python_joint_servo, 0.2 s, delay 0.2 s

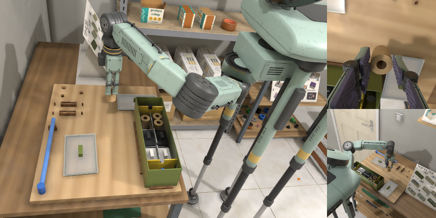R joints -48 109 78 107 -112 -95 -71, 676 -75 175, 1 -1 -100, 15 -99 1, 34. Torso joints 606. Base. Camera 730 754 779, -24 -74 -63, -97 18 16
arm.servo_j([-0.835, 1.910, 1.353, 1.863, -1.951, -1.659, -1.237])
arm.gripper.move(0.034)
torso.move(0.606)
base.move(0.000, 0.000, 0.000)

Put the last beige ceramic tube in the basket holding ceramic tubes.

arm.servo_j([-1.102, 1.897, 1.192, 2.079, -2.044, -1.721, -1.230])
arm.gripper.move(0.000)
torso.move(0.605)
